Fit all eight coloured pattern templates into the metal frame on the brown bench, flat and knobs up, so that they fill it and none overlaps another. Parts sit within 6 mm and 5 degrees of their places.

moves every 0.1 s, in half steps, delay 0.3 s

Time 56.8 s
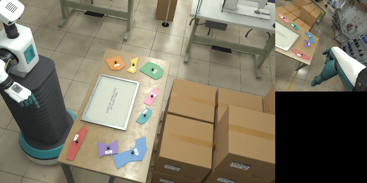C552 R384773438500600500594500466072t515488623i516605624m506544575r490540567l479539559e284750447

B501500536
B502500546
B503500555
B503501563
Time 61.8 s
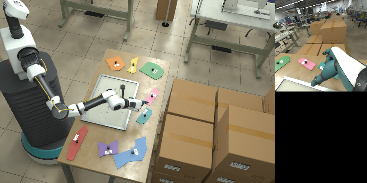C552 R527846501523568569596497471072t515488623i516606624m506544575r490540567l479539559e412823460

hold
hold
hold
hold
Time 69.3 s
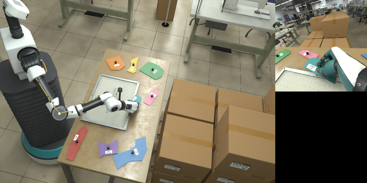C552 R519860512521568570596499473003t515532624i516557626m506544570r490540563l480538555e407833463

R409498580500488500500
R409500580500488500500
R409502580500488500500
R412504580500490500500
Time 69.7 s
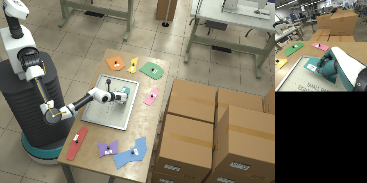C552 R500860529515568572598500480003t515532624i516557626m506544570r490540563l480538555e398834458

R413508578502490501500
R417514574502490501500
R427520566500490500500
R447524549500492500500
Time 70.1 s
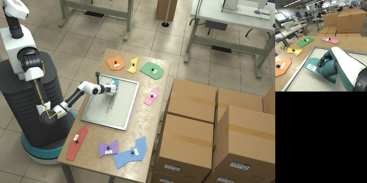C552 R480860545510568573599499488003t515532624i516557626m506544570r490540563l480538555e388847466

R467526532
R484524515
R495518506500498500500
R499508502
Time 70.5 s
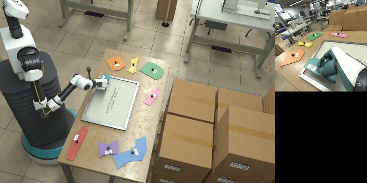C552 R464865559505567574600499494003t515532624i516557626m506544570r490540563l480538555e372863486

hold
hold
hold
hold
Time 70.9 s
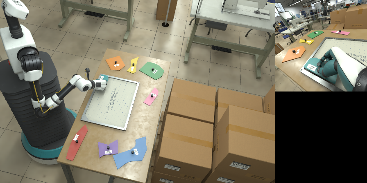C552 R462869560504568574600499495003t515532624i516557626m506544570r490540563l480538555e368865490

R500498503
hold
R504502501
R506506500500498500500
R504512501
R500518500
R499514502
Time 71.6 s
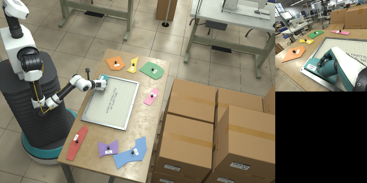C552 R463869560504567574600499495003t515532624i516557626m506544570r490540563l480538555e369865490

R497508503
R498504506
R496502507
R493498508
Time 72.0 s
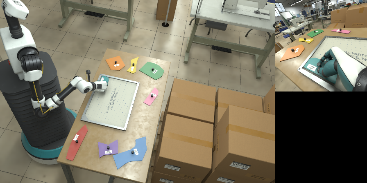C552 R463873560503567574600499496003t515532624i516557626m506544570r490540563l480538555e368864490

R492498509
hold
hold
hold
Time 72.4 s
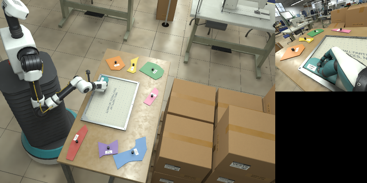C552 R463874561503567574600499496003t515532624i516557626m506544570r490540563l480538555e367865492

R499500502
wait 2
R500498503t501506498i501494498
R500496503t499500500i500499500
R500492503t500498500i500502500
R500488503t500496500i499504500
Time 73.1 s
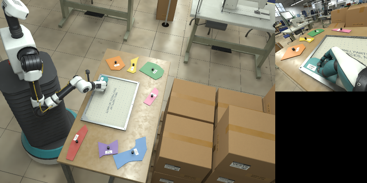C552 R462874562503567574600499496003t515532624i516557626m506544570r490540563l480538555e366865493

R500476503t500490500i499513499m500500501r500500501l500500501
R499466502t501487500i499515499m500500502r500500502l500500503
R499456502t501493500i500511500m500499503
R499452502m500500502r500500502l500501503
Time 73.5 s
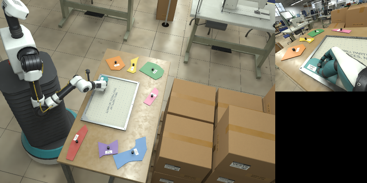C552 R462872562503567574600500496008t514529624i515560626m506544570r490540563l480538555e367865493

R500456503t500501500m500500502l500501501
R499466504r500500501l500501501
R497482503
R499492502m500500501l500500501
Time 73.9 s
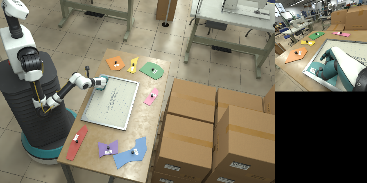C552 R462863561504567574600499496024t515520624i515573625m506543573r490540565l479538559e370865492

hold
hold
hold
hold
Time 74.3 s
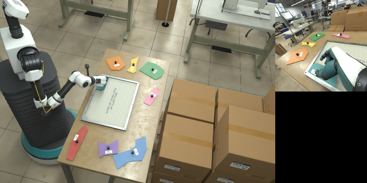C552 R462860562503567574600499496023t515520624i515573626m506543574r490540566l479539559e373864491

R500498503
R502500504
R502500504
hold
R500498503
hold
B500500499
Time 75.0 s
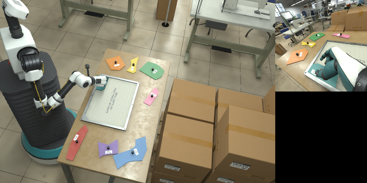C552 R463861562503567574600499496023t515520624i515573626m506543574r490540566l479539560e373865491

B501501492
B504503481
B506505468
B508506456
B510507446
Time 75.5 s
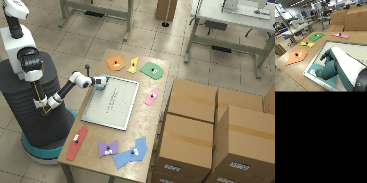C552 R463861560505567574600499494023t515520624i515573626m506543574r490540566l479539560e372865491

B512508438
B513509432
B513510427
B514511422
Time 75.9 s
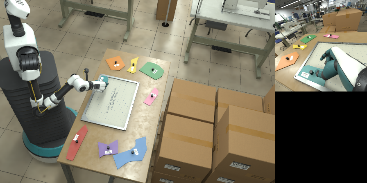C552 R464861547515567572598499480023t515520624i515573626m506543574r490540566l479539560e366865492

B515511422
B514510424
B513509427
B513509432
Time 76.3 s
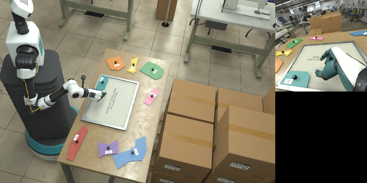C552 R463861526530567567591499459023t515520624i515573626m506543574r490540566l479539560e355865494

B511508441
B509507449
B507506460
B505504471
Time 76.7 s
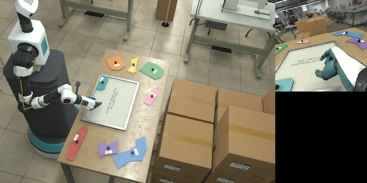C552 R458861507544567559581499441023t515520624i515573626m506543574r490540566l479539560e345864498

B503502485
hold
hold
hold
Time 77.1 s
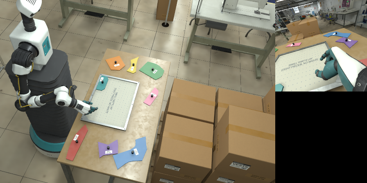C552 R453861498550567554574499433023t515520624i515573626m506543574r490540566l479539560e339864501

hold
R501496498500502500500
R502496494500508500500
R504496480500518500500
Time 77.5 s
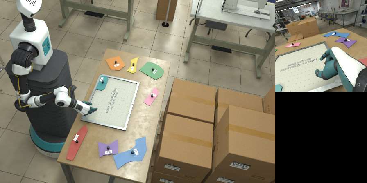C552 R453861497550567554574499432023t515520624i515573626m506543574r490540566l479539560e339865502

R506496468499530502500
R508494454499540502500
R509494447500548500500
R507494443500552500500
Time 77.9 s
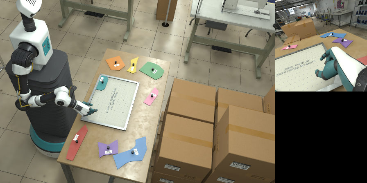C552 R454860494555567549567499426023t515520624i515573626m506543574r490540566l479539560e340865503

R506494444499554502500
R502494446499554502500
R498496448499554502500
R494496449499552502500
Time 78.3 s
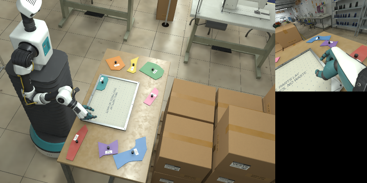C552 R456860481568568528538500407023t515520624i515573626m506543574r490540566l479539560e346868511

R490496451499552502500
R484498451499554502500
R480498453500554500500
R474498456500552500500
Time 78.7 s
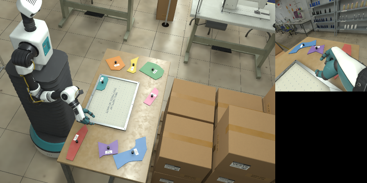C552 R455859469573568500500500400023t515520624i515573626m506543574r490540566l479539560e355869519

R470498458499554502500
R465500461500554503500
R462500461502552501500
R458502460500552500500
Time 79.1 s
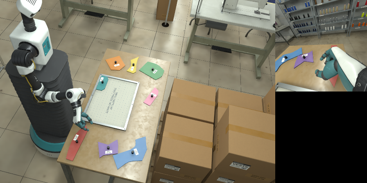C552 R450859457567569472462500408023t515520624i515573626m506543574r490540566l479539560e362868519

R456504462500552500500
R457510467500548500500
R460518470502542501500
R470528479502532501500
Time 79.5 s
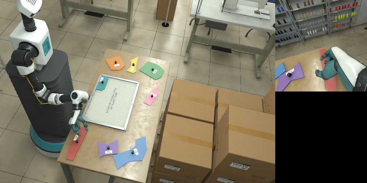C552 R441860448552569449430500429023t515520624i515573626m506543574r490540566l479539560e368866515

R479534487499520502500
R490530496499510502500
R497520500
R500510503
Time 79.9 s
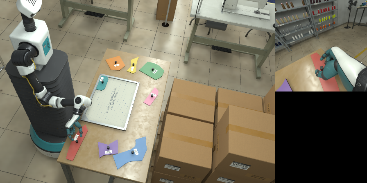C552 R433865441535569437413500451023t515520624i515573626m506543574r490540566l479539560e371864509

hold
hold
hold
hold
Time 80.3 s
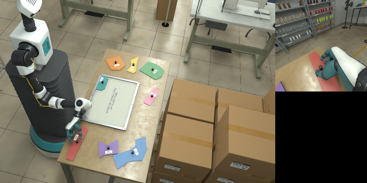C552 R432870441533569436411500454023t515520624i515573626m506543574r490540566l479539560e370865509

hold
R499496502
R496496502
hold
R499496502
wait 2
R500508503501500498500t500504500i500495500
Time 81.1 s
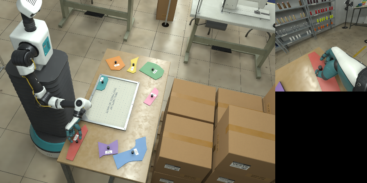C552 R432870441533569436412500453023t515520624i515573626m506543574r490540566l479539560e369865509

R500518503
R499522504t500504500i500494500
R497516503t500504500i500494500
R499508502i500494500
R500502503t500504500i500494500
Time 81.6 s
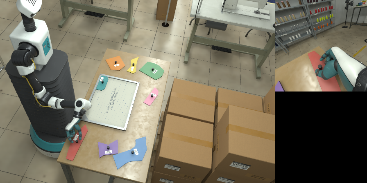C552 R432872440534570437412500453019t515523624i515570626m506543574r490540566l479539560e369865509

R500500503t500504500i500494500
Rt500504500i501494500
Rt500504500i501494500
Rt500504500i501494500
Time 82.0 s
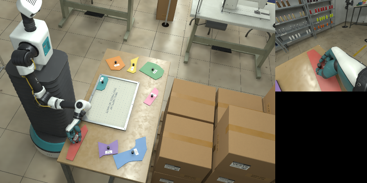C552 R432875441534570437412500453012t515527624i516563626m506543574r490540566l479539560e368865510

Rt499500500i500497499
Rt500505498i501493497m500500499r500500499l500500499
Rt501510497i502489496m500500497r500500497l501500497
Rt501514496i502488495
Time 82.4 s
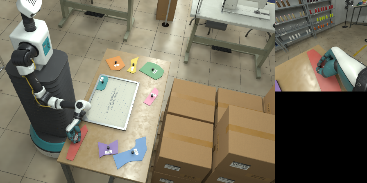C552 R432875441534570437412500453006t515530625i516558626m506544574r490540566l479539560e368865510

Rm500500497
Rr500500499l501500498
hold
Ri502488496l501499498
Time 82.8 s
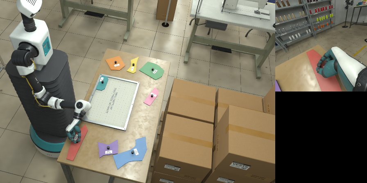C552 R432875441534570437412500453004t515531624i517556625m506544572r490540563l479539557e368865510

hold
hold
hold
hold
hold
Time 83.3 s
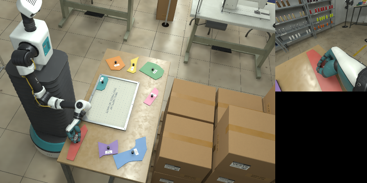C552 R432875441534570437412500453004t515531624i517557626m506544570r490540562l480538555e368865510

hold
R499480502
R500460503
R500444506500496500500
R499438510500490500500
R501448517500478500500
R503466527500468500500
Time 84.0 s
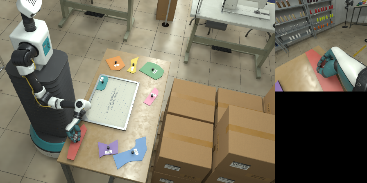C552 R432872441534570437412500453004t514531624i517557626m506544570r490540562l480538555e369865509

R505482536499458502500
R505490539499450502500
R507494541500448500500
R507492541502446501500
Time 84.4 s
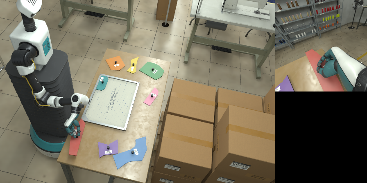C552 R433862444543570443420501440004t514531624i517557626m506544570r490540562l480538555e367866510

R507492541502446501500
R510494540500448500500
R510494540500448500500
R511494539500446500500
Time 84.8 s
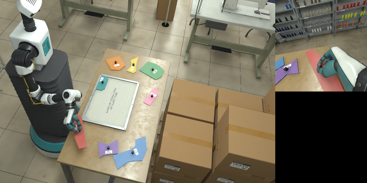C552 R435861453560571463448500415004t514531624i517557626m506544570r490540562l480538555e355868514

R511494539500446500500
R511494539500448500500
R514494539499448502500
R514496539500446503500
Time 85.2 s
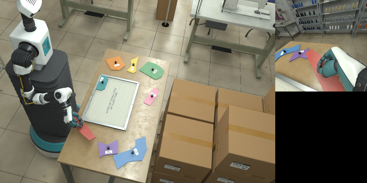C552 R438860462569571489485500401004t514531624i517557626m506544570r490540562l480538555e342867511

R515496540502446501500
R515496540502446501500
R514498542499446502500
R517498541499446502500
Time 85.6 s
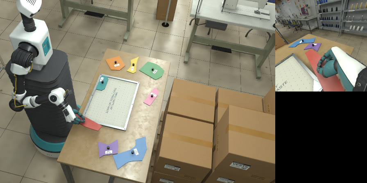C552 R440860471568572516524500403004t514531624i517557626m506544570r490540562l480538555e330861497

R518498540500448500500
R518498540502448501500
R520500541500448503500
R521500540499448502500
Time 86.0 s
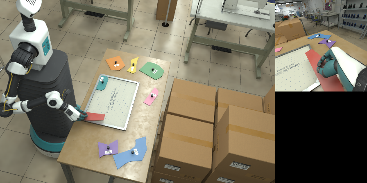C552 R443859481555573541560500420004t514531624i517557626m506544570r490540562l480538555e323846476

R522500538499448502500
R521500540499446502500
R523500541499446502500
R521500542500448500500
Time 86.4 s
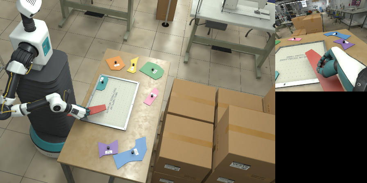C552 R445860490535573559586500448004t514531624i517557626m506544570r490540562l480538555e327838466

R520500544500446500500
R518500543497446500500
R520498544497446500500
R519500546498448499500
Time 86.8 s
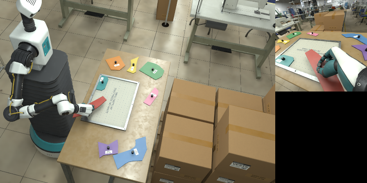C552 R448861499510573567599500485004t514531624i517557626m506544570r490540562l480538555e341845469

R517506544500450500500
R514512539499456502500
R511516530498468499500
R505518518498480499500
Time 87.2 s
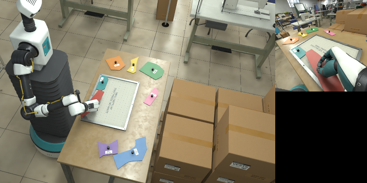C552 R451861509484574565597500525004t514531624i517557626m506544570r490540562l480538555e361854480

R501516508
R499512504
R497506503500500500500
hold
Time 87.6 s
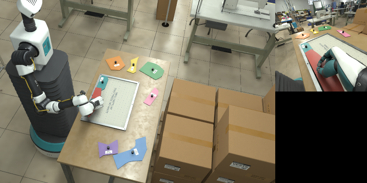C552 R453866515468574559588500548004t514531624i517557626m506544570r490540562l480538555e374857490

hold
hold
hold
R503502503502504507500
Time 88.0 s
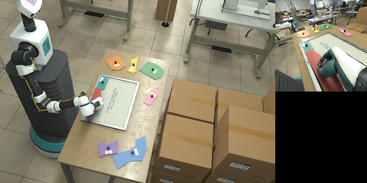C552 R453868515467574558587500549004t514531624i517557626m506544570r490540562l480538555e375857492

R505508504504508514500
R505518504504506511500
R500524503
R499518502
R499508502
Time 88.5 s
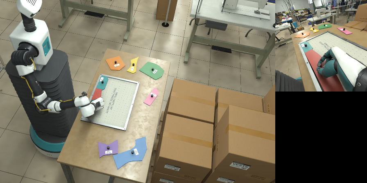C552 R454869515465572561588504547004t514531624i517557626m506544570r490540562l480538555e376857492

R496502502
R493500505
R490498505
R492498503
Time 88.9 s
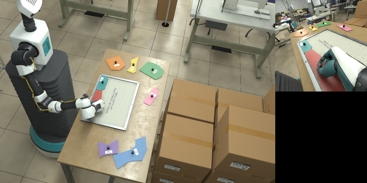C552 R454873515464570561589505546004t514531624i517557626m506544570r490540562l480538555e375858494

hold
R497498503
hold
hold
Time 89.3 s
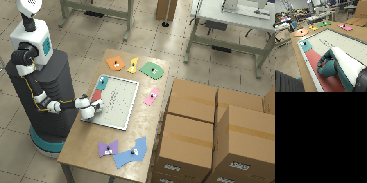C552 R452874515464571561589505546004t514531624i517557626m506544570r490540562l480538555e374858494

hold
Rt501506498i501494498l499500500
R499494502t500499500i500499500l500500499
R500490503t500498500i500502500l501500500
R500486503t500496500i499504500l501500500
R499478502t500490500i499514499m500500501r500500501l500500501
R500470500t501487500i499515499m500500502r500500502l500500502
R502460494500504500500t501493501i499511500
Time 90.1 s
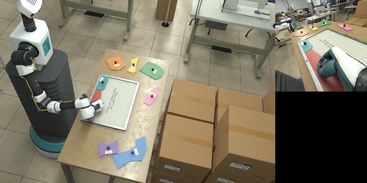C552 R452873515464570561589505546006t514530624i517558626m506544570r490540562l479538554e374858493

R504454483500508500500t501499500m500500502r500500502
R511462457500516500500m500500502l500500501
R521472431501524498500m500500502r500500501l500500501
R528480407503534497500
